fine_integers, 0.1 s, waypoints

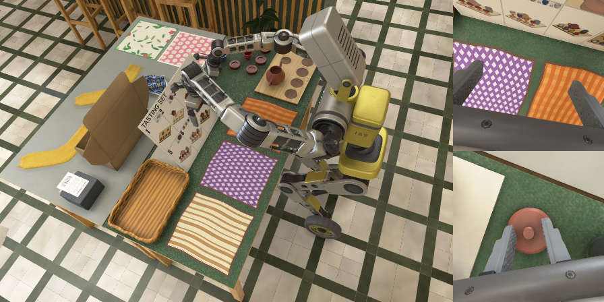R 678 -67 30, 31 21 -93, 55 -83 0, 34. L 520 238 220, 0 0 -100, 0 -100 0, 110. Base. Camera 34 868 1186, 29 -44 -85, -91 -40 -10
67792,-6659,3022,-28526,-8591,-5593,3381,51995,23752,21993,31412,4,1,11000,0,0,0

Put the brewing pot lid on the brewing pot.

67808,-6703,3039,-28518,-8703,-5589,3381,51973,23782,22008,31412,5,-1,11000,-25,0,0
